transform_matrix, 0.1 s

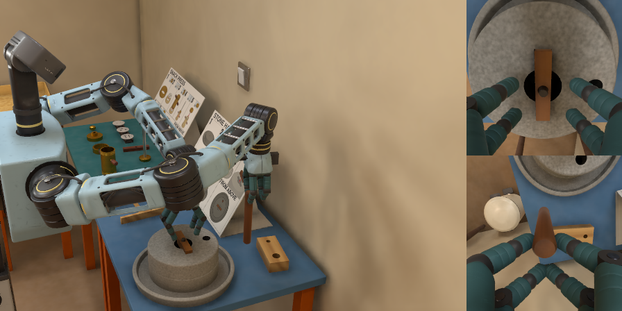R 569 -236 285, 0 0 -100, 25 97 0, 16, tips 19 -16 131, 19 17 131, -19 7 131, -19 -4 131. L 405 -129 152, 0 -1 -100, 100 -4 0, 49, tips 19 33 131, 19 -33 131, -19 -32 131, -19 32 131. Base. Camera -43 -1306 1015, 40 80 -45, 90 -43 3
right matrix: -0.969 0.249 0.003 0.569 0.249 0.969 -0.003 -0.236 -0.004 -0.002 -1.000 0.285; gripper: 0.016; thumb: 0.019 -0.016 0.131; index: 0.019 0.017 0.131; middle: -0.019 0.007 0.131; ring: -0.019 -0.004 0.131
left matrix: 0.038 0.999 0.004 0.405 0.999 -0.038 -0.010 -0.129 -0.010 0.004 -1.000 0.152; gripper: 0.049; thumb: 0.019 0.033 0.131; index: 0.019 -0.033 0.131; middle: -0.019 -0.032 0.131; ring: -0.019 0.032 0.131
base: 0.000 0.000 0.000

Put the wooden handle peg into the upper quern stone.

right matrix: -0.985 0.172 0.003 0.548 0.172 0.985 -0.001 -0.210 -0.003 -0.001 -1.000 0.283; gripper: 0.001; thumb: 0.019 -0.006 0.127; index: 0.019 -0.001 0.124; middle: -0.019 -0.008 0.123; ring: -0.019 0.012 0.122
left matrix: 0.038 0.999 0.003 0.406 0.999 -0.038 0.000 -0.097 0.000 0.003 -1.000 0.176; gripper: 0.050; index: 0.019 -0.034 0.131; middle: -0.019 -0.033 0.131; ring: -0.019 0.034 0.131
